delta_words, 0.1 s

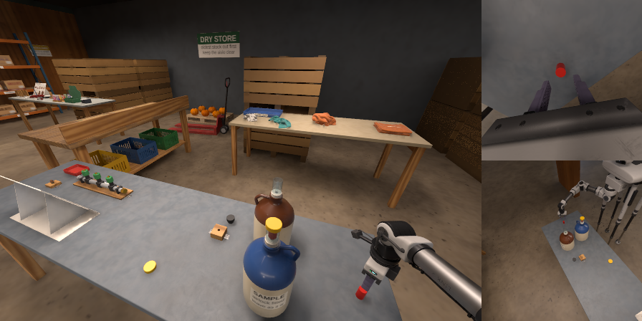R 422 631 340, 1 100 0, 78 -1 62, 45. Base. Camera 727, 0 47 88, 100 0 0

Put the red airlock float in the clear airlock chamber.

R left 1 down 19 B500500500
